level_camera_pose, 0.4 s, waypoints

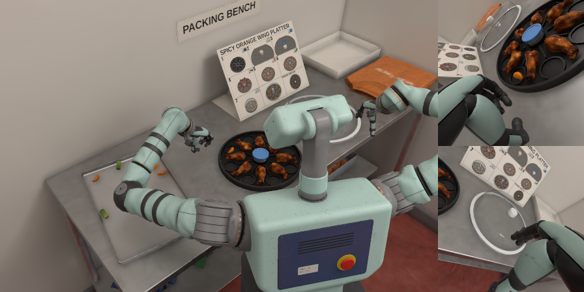R 473 833 1047, 0 100 0, -20 0 98, 81, tips 13 -10 103, 18 89 104, 3 90 105. L -73 963 1077, -1 100 0, -77 -1 -64, 13, tips 15 -22 90, 14 -57 91, 5 -37 62. Base. Camera 1024, -1 66 75, 100 1 0
R618708512500600500480500598081t500500500i500500500m500500500 L482741519499600500423499436013t500500500i500500500m500500500 B500500500

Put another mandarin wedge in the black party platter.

R619708512500600500480500598081 L465741511500600503479503402013i500499500m500500499
